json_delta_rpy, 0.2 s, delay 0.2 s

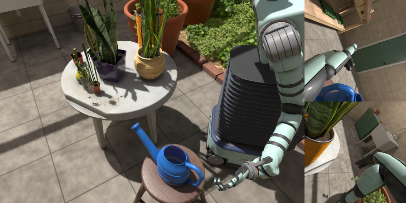R 561 -394 961, 0 0 -100, 100 0 0, 81, tips 13 -10 103, 18 89 104, 3 90 105. L 251 585 657, 93 -9 35, -21 -92 34, 0, tips 54 -80 67, 19 -68 88, 4 -71 93. Camera 385 978 1366, 18 -67 -72, -97 -25 -1

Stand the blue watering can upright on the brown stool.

{"done": true}
